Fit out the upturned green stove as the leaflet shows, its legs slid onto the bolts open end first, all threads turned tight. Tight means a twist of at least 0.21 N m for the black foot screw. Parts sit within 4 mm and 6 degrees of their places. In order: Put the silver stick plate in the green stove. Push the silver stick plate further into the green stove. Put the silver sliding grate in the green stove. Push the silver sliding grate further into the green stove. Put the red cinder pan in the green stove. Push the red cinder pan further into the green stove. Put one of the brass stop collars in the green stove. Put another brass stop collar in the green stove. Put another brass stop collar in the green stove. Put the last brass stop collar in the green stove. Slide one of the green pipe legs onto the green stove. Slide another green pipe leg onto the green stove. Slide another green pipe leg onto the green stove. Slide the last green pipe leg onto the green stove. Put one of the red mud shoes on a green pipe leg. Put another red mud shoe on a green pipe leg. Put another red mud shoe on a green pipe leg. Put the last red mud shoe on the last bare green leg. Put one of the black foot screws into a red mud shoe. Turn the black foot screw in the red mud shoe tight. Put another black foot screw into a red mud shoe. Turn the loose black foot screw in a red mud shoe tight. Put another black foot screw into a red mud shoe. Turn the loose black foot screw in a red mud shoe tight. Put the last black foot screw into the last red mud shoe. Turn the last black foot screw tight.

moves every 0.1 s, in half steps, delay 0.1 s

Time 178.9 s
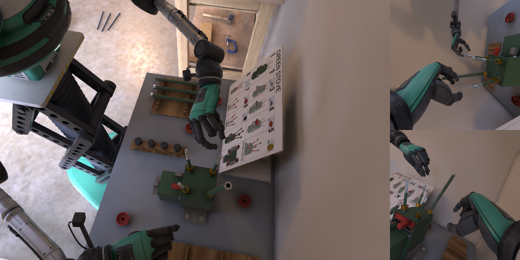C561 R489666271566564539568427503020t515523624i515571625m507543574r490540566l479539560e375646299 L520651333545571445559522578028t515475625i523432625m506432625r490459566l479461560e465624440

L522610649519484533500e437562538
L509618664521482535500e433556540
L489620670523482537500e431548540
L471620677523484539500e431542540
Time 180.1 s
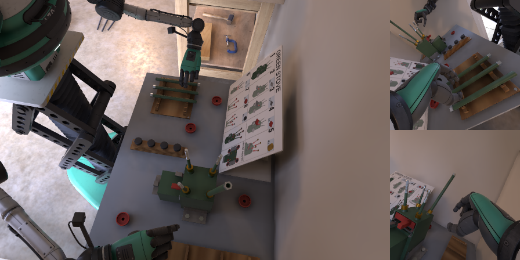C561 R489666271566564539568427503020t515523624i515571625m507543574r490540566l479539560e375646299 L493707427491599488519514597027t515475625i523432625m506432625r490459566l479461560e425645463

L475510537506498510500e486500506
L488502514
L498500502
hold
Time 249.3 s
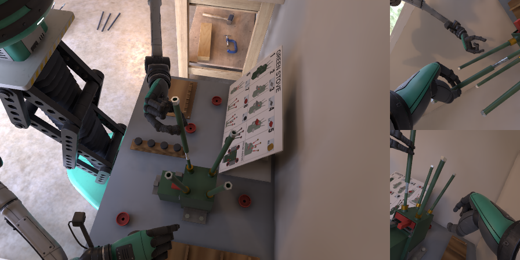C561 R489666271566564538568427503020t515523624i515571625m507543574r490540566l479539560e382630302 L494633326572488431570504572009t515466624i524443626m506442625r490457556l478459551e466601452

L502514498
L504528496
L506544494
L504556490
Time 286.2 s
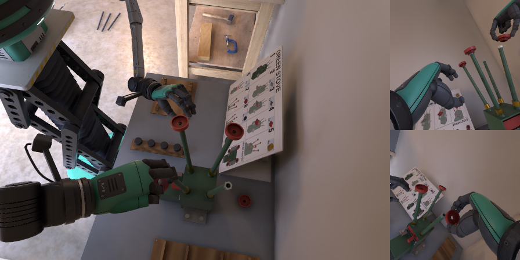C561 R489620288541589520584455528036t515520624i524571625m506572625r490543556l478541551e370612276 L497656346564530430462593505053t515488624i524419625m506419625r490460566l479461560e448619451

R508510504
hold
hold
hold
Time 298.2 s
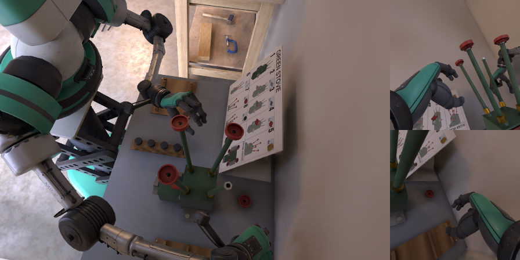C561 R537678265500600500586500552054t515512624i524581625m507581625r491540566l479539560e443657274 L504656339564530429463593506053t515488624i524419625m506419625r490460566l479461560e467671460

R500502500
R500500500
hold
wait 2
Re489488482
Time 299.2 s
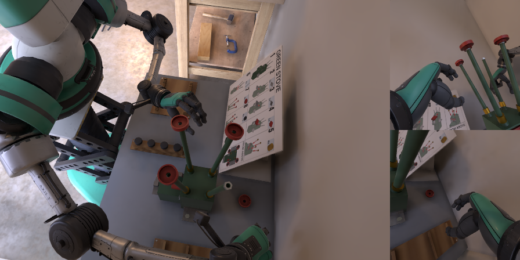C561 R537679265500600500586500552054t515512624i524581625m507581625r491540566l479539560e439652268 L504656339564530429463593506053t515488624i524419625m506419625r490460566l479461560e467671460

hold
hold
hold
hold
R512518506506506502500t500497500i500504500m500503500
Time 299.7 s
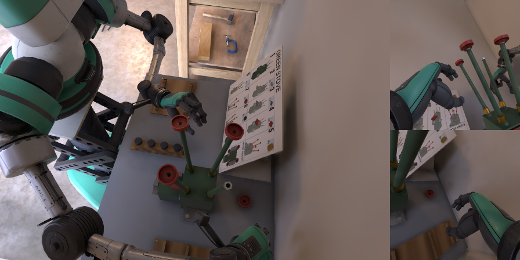C561 R537679265500600500586500552054t515512624i524581625m507581625r491540566l479539560e439650267 L504656339564530429463593506053t515488624i524419625m506419625r490460566l479461560e467671460

R524536509514514506500
R536550515520520509500
R542558517522522509500
R545564523522524509500
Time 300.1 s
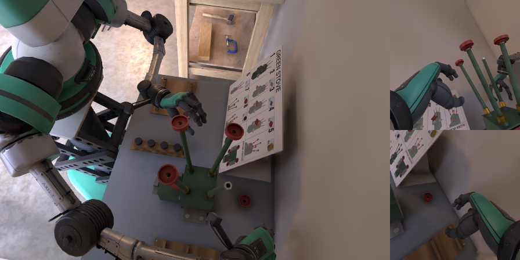C561 R544689269495599515592499540060t515510624i524584625m507584625r491540566l479539560e446651274 L504656339564530429463593506053t515488624i524419625m506419625r490460566l479461560e467672460

R543564529520524509500
R537556541514518506500
R530546553510512504500
R520536563
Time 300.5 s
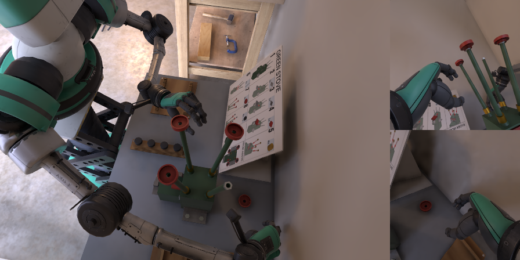C561 R552702280492595529596500527060t515510624i524585625m507584625r491540566l479539560e454652283 L504656339564530429463593505053t515488624i524419625m506419625r490460566l479461560e467672460

R512528570
R502522568
R494516566
R486512562
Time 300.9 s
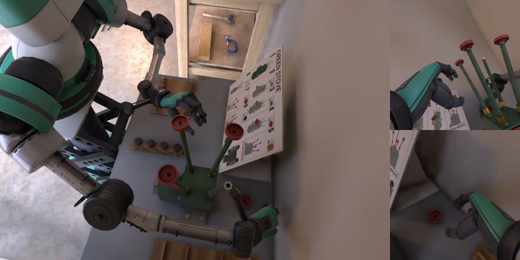C561 R553706293492596528596500527060t515510624i524585625m507584625r491540566l479539560e451659285 L504656339564530429463593506053t515488624i524419625m506419625r490460566l479461560e467671460

R482512557
R485518536
R492522516
R498516504
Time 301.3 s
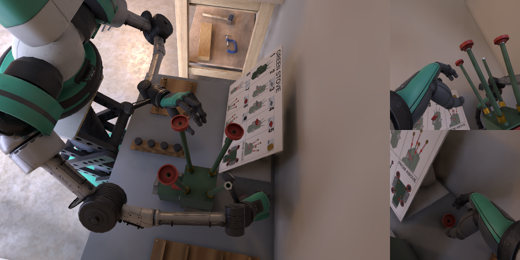C561 R550710301492596528596500527060t515510624i524585625m507584625r491540566l479539560e447664285 L504656339564530429463593506053t515488624i524419625m506419625r490460566l479461560e467671460

hold
R500500500
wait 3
R498498500
R498496500
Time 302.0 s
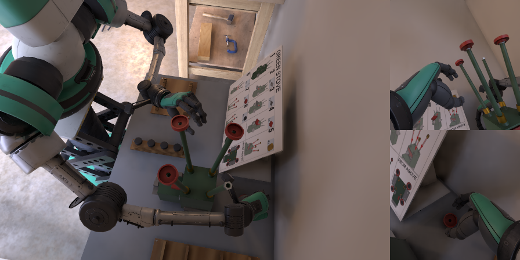C561 R550711301492596528596500527060t515510624i524585625m507584625r491540566l479539560e447665285 L504656339564530429463593506053t515488624i524419625m506419625r490460566l479461560e467671460

hold
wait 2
R500502500
R500506500
R500510500
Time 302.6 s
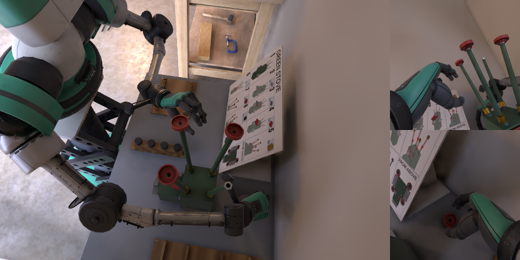C561 R550711301492596528596500527060t515510624i524585625m507584625r491540566l479539560e447665285 L504656339564530429463593506053t515488624i524419625m506419625r490460566l479461560e467671460

R500512500
R498510500
R498510500e498498496
R500510500
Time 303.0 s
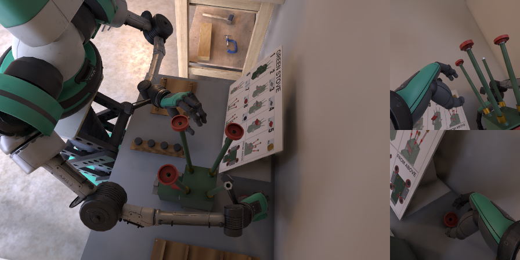C561 R550713301492596528596500527060t515510624i524585625m507584625r491540566l479539560e447665285 L504656339564530429463593506053t515488624i524419625m506419625r490460566l479461560e467671460

R500510500
R500512500502502500500
R500512500
R500510500
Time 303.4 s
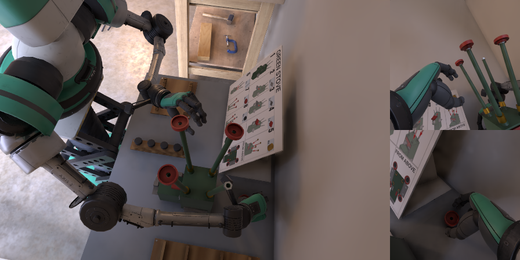C561 R550716301492595529597500526060t515510624i524585625m507584625r491540566l479539560e447665286 L504656339564530429463593506053t515488624i524419625m506419625r490460566l479461560e467671460

R500510500
R500510502
hold
hold
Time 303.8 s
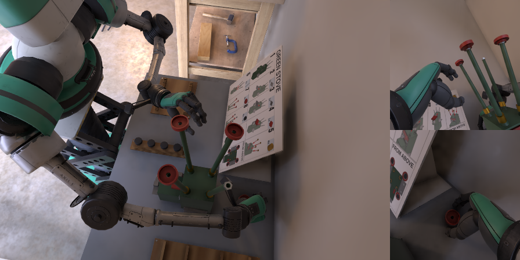C561 R550718301492595529597500526060t515510624i524585625m507584625r491540566l479539560e448666287 L504656339564530429463593506053t515488624i524419625m506419625r490460566l479461560e467671460

Rt500501500i500499500m500499500
Rt500506500i500495500m500495500
hold
Ri500495500m500495500
Rt500504500i500495500m500495500
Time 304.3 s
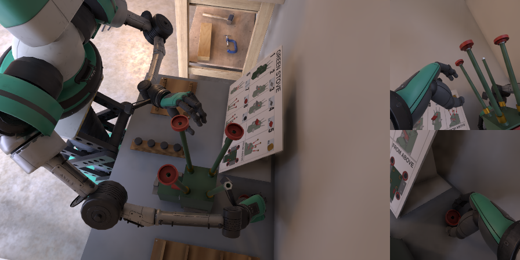C561 R550718301492595529597500526051t515514624i524580625m507580625r491540566l479539560e448666287 L504656339564530429463593506053t515488624i524419625m506419625r490460566l479461560e467671460

Rt500504500i500495500m500495500
Ri500495500m500495500
Rt500504500i500495500m500495500
Rt500504500i500495500m500495500
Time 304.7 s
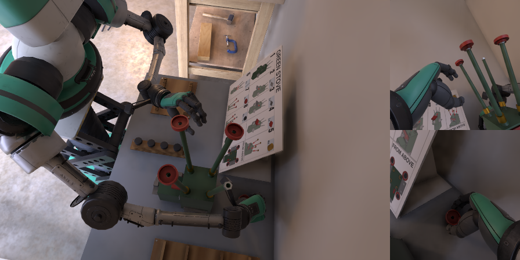C561 R550718301492595529597500526040t515518624i524573625m507574626r491540566l479539560e448666287 L504656339564530429463593506053t515488624i524419625m506419625r490460566l479461560e467671460

Rt500499500i500495500m500499500
Rt500505499i499498499m500497499
Rt501514498i499495499m499494498r500501498l500501498
Rt502524495i499492498m499490497r500500497l501500497
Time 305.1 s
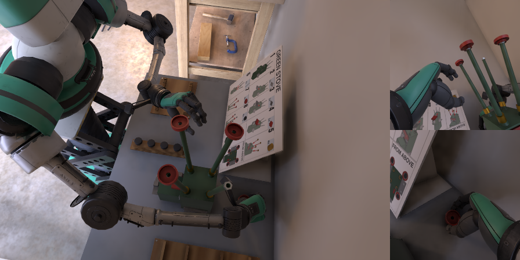C561 R550718301492595529597500526039t515518624i524571625m507572625r491540566l479539559e448666287 L504656339564530429463593506053t515488624i524419625m506419625r490460566l479461560e467671460

Rt502524494i499490498m499489496l501501497
Rt502524494i499488497m500487496r500500497l501501497
Rr499500497
Rt501523494l500500498
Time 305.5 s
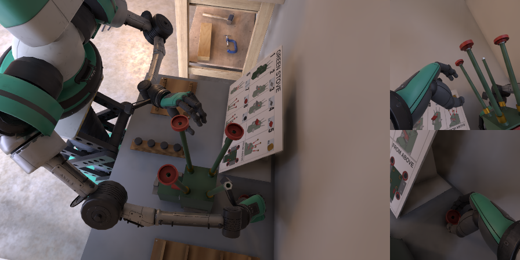C561 R550718301492595529597500526036t515521624i524571625m506572625r490540562l479540555e448666286 L504656339564530429463593506053t515488624i524419625m506419625r490460566l479461560e467671460

Rr500500497l500500498
R498490500
R500474500r500501497l500501498
R502458496
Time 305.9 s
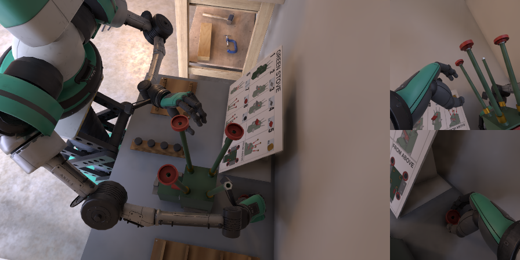C561 R550716301492595529597500526036t515521624i525571625m506572625r490540559l479540553e447665286 L504656339564530429463593506053t515488624i524419625m506419625r490460566l479461560e467671460

R504448488
R509452470r500501499l500501498
R517466448
R516472432500498500500
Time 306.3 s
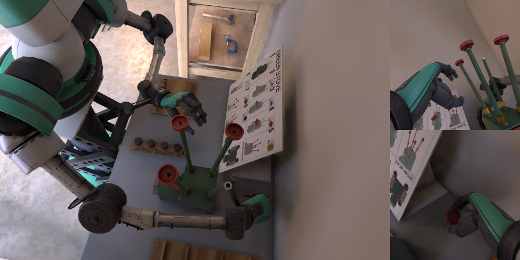C561 R551707296493595529597500526036t515521624i525571625m506572625r490541557l478542551e450661284 L504656339564530429463593505053t515488624i524419625m506419625r490460566l479461560e467671460

R508472424r499501499
R494468422
R480462423496500500500
R468450431492496498500
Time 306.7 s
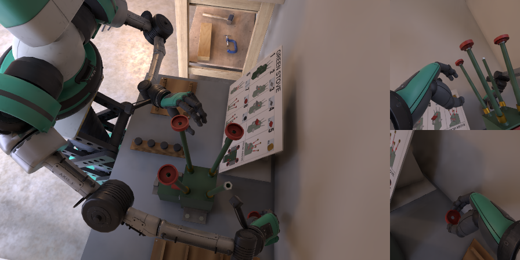C561 R551700278492596528596500526036t515521624i525571625m506572625r490542556l478542551e453653281 L504656339564530429463593505053t515488624i524419625m506419625r490460566l479461560e467671460

R456440445488492496500
R445434462486490494500
R437430476482488495500e430502442
R438436484482488495500
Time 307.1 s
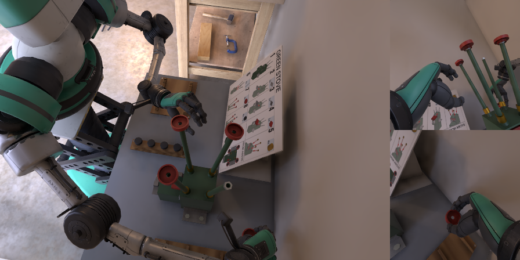C561 R542688268495598519595499532036t515521624i525571625m506572625r489542556l478542551e441653270 L504656339564530429463593506053t515488624i524419625m506419625r490460566l479461560e467672460

R448446489486490496500
R466462495492494498500
R486484498
hold
